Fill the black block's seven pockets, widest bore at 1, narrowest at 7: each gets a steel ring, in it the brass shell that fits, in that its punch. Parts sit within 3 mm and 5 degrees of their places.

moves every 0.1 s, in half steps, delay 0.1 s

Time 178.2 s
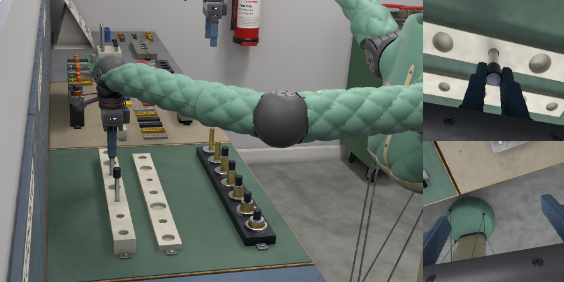C521 R508609758500600500487500599110e604534840 L445659635500600500479500598017e544601555

L510440502e496470514
L520422507e498468510
L545422519e502468502
L569440532e506482492
L587456541e506488490
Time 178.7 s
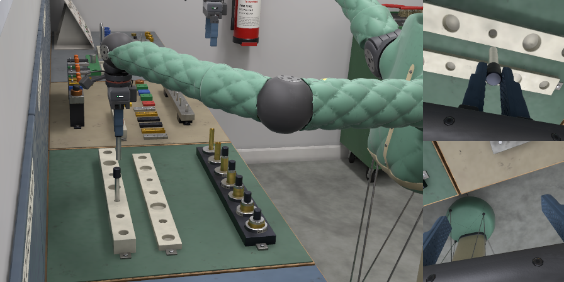C521 R508609758500600500487500599110e604534840 L451644638500600500479500598017e546593554

L595462545e506488490
L599472547e508490488
L599476547
L599478545
L601480547
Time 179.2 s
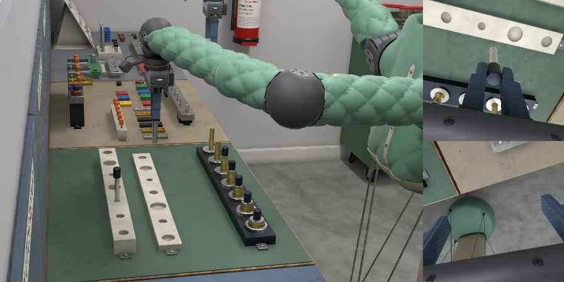C521 R508609758500600500487500599110e604534840 L477636651500600500479500598017e550588547

L601482547
L601484547
L600486549e496490510
L600490549
L595500545
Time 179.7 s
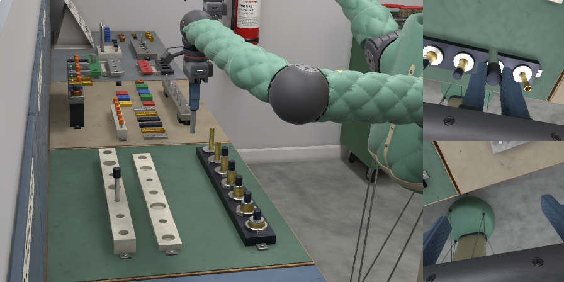C521 R508609758500600500487500599110e603534840 L499633662500600500479500598017e551586546

L585512539
L559530528
L536544515
L516540505
L506520500
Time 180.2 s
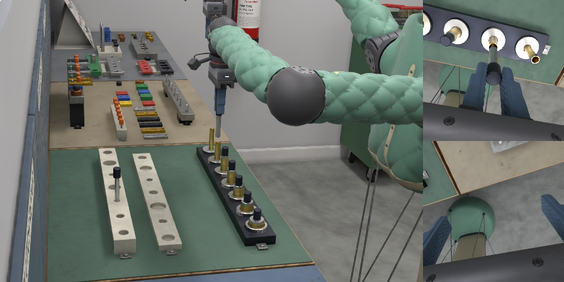C521 R508609758500600500487500599110e603534840 L515641670500600500479500598017e549589548

L502504498
hold
hold
hold
L502502500
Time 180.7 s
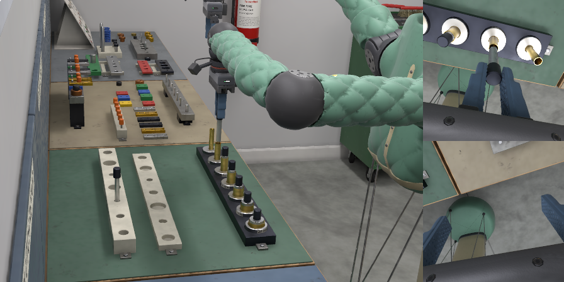C521 R508609758500600500487500599110e603534840 L515642670500600500479500598017e549589548

L502506500
L502508498
L502508498e496504508
L504516498
L504524498
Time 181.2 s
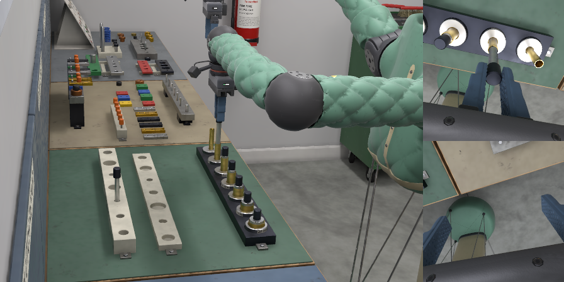C521 R508609758500600500487500599110e603534840 L515645670500600500479500598017e549590548

L502536498
L502546498
L502546498
L502538498
L502524498
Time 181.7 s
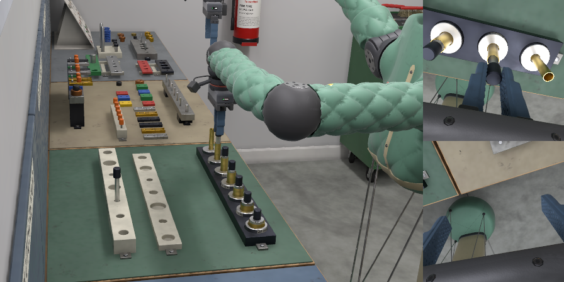C521 R508609757500600500487500599110e603534840 L515656670500600500479500598017e548596548

L504512498
hold
hold
hold
L502498500500500500514
hold
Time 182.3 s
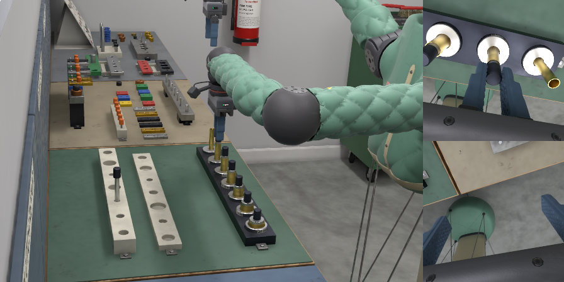C521 R508609758500600500487500599110e603534840 L515658670500600500479500598017e548597548

hold
hold
hold
hold
L502480498
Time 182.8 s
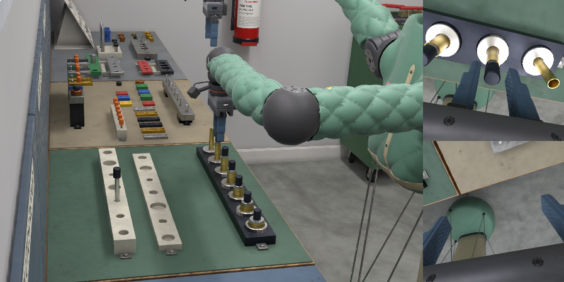C521 R508609758500600500487500599110e603534840 L515658670500600500479500598031e548597548

L500460496
L494436488
L485424475e508464494
L462432451e517470479
L442454428
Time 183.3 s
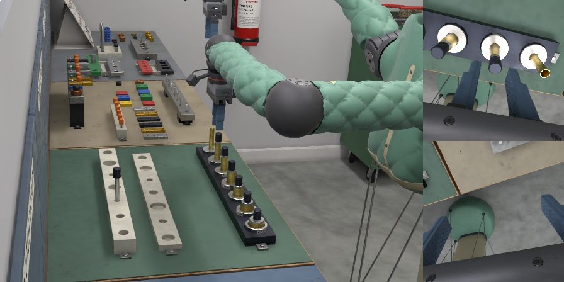C521 R508609758500600500487500599110e603534840 L513648668500600500479500598031e550592547

L433474414
L427482410
L427486412
L427488410
L427490410e517504477
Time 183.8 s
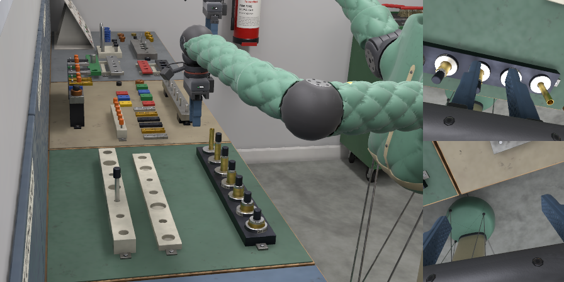C521 R508609757500600500487500599110e603534840 L494640645501600500479500598031e558591535

L427492410
L427494410
L429496412
L427498410
L427500410
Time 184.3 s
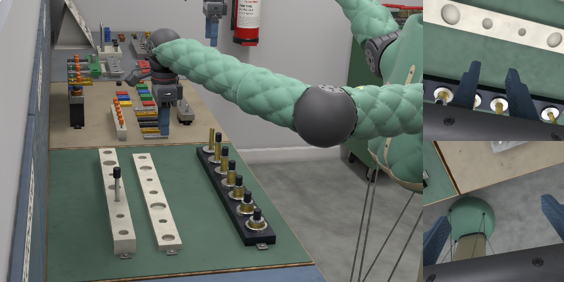C521 R508609757500600500487500599110e604534840 L474639622501600500479500598031e562592530

L427504410
L429510410e492508510
L437524420
L448536436
L469556461
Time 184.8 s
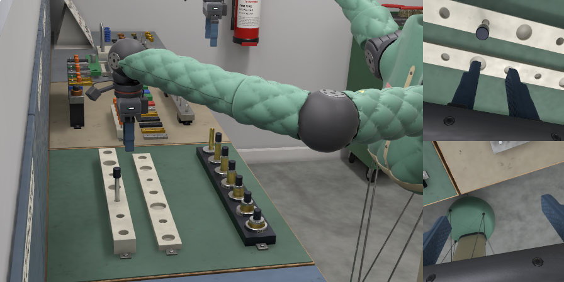C521 R508609757500600500487500599110e604535840 L457642602501600500479500598031e562593529

L487566482
L500552494
L502528498
L504510500
hold
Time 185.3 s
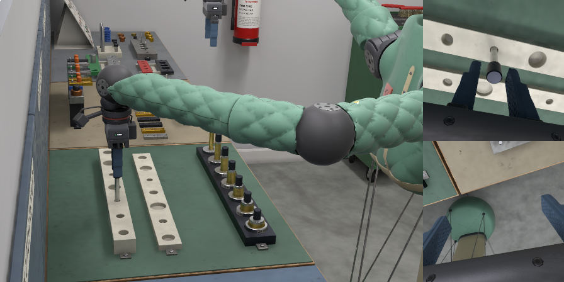C521 R508609757500600500487500599110e604535840 L453655596500600500479500598031e561600529

hold
hold
L502496498500500500478
hold
L502496500
hold
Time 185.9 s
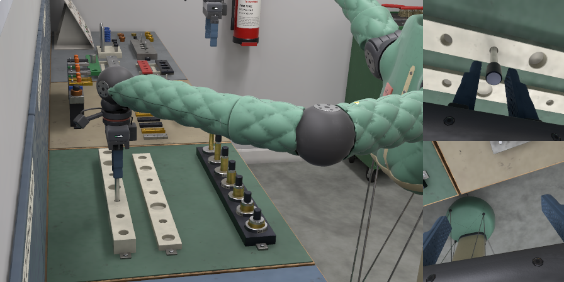C521 R508609757500600500487500599110e604535840 L453655596500600500479500598019e561600529

hold
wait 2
L502496498
L502492498
L502480498
L504464498
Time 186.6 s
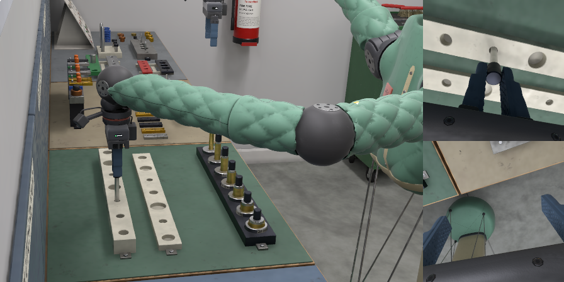C521 R508609757500600500487500599110e604535840 L453654597501600500479500598017e561599530

L504436502
L508414508
L521414529
L536434549
L550450572e489476518
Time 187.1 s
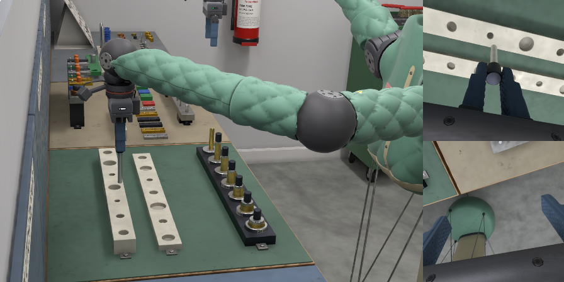C521 R508609758500600500487500599110e604535840 L457637602500600500479500598017e561592531

L555464582
L557470588
L559474590
L561478588
L561480588
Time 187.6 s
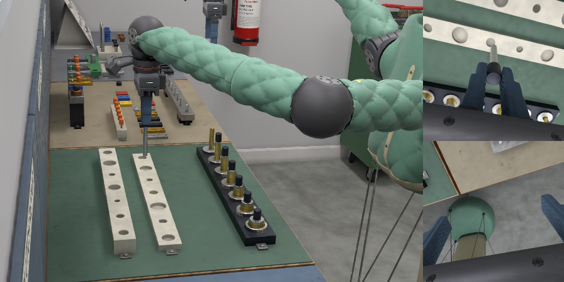C521 R508609758500600500487500599110e604535840 L469630623500600500479500598017e560587533

L561480590e477488535
L559480588
L561482590
L561484590
L559486588
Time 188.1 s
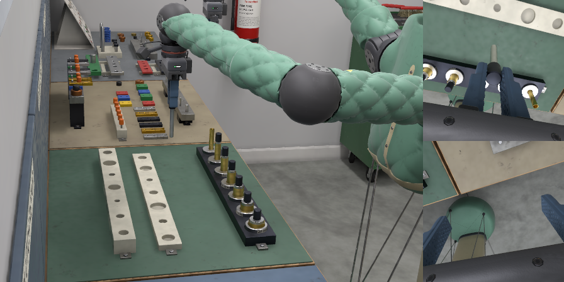C521 R508609758500600500487500599110e604534840 L486626649500600500479500598017e554583543

L561486590
L563488592e470488555
L559488590e470486559
L561490592
L559496590
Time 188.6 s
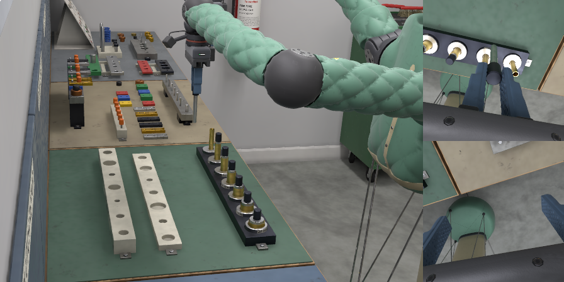C521 R508609758500600500487500599110e603534840 L501624673500600500479500598017e547579556

L555506582
L550518572
L534538547
L519550523
L508542506e492524510
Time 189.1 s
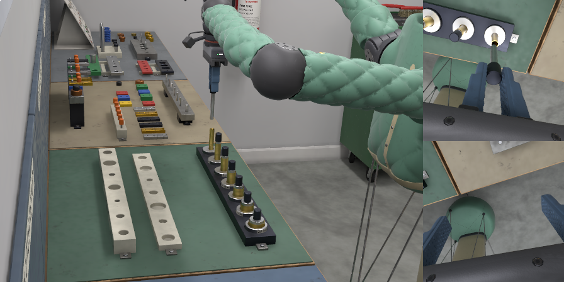C521 R508609758500600500487500599110e603534840 L511630688500600500479500598017e542580566

L504524500
hold
L504498498
hold
hold
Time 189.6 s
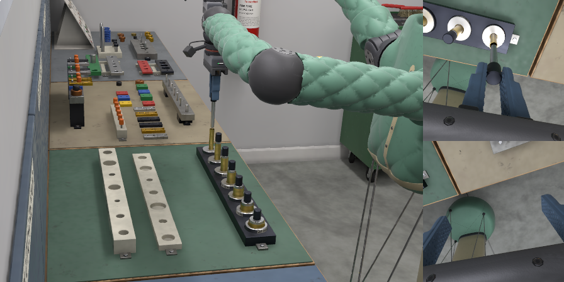C521 R508609758500600500487500599110e604534840 L511635689500600500479500598017e542582566

L500502498
L500506498
L502508498
L502508498
L502518498
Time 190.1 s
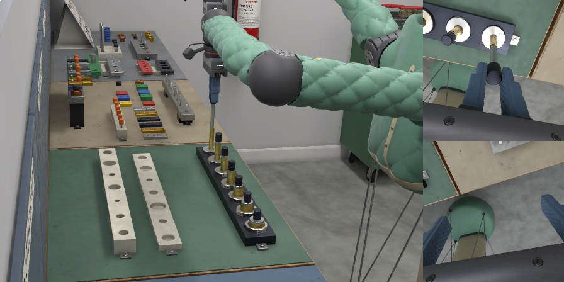C521 R508609758500600500487500599110e603534840 L511637689501600500479500598017e542584566

L502532498
L504548498
L504558498
L502558498
L502548498
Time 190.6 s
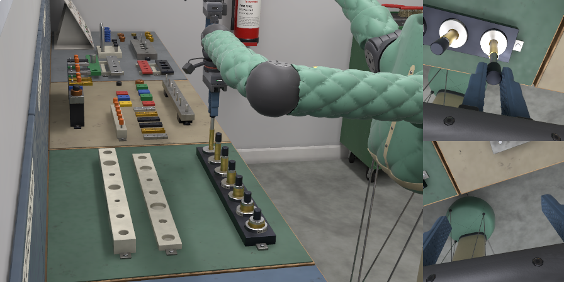C521 R508609758500600500487500599110e603534840 L511650689501600500479500598017e541591566

L502534498
L502516498
L502502498
hold
hold
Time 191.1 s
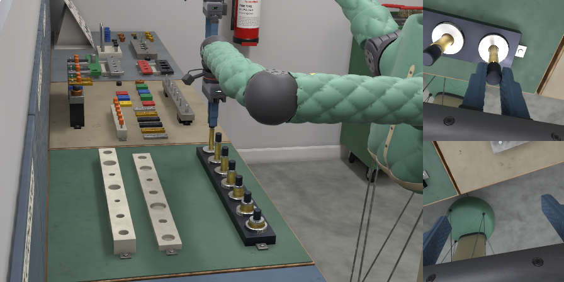C521 R508609758500600500487500599110e603534840 L511655689500600500479500598017e540594566

hold
L502498498500500500523
hold
hold
hold
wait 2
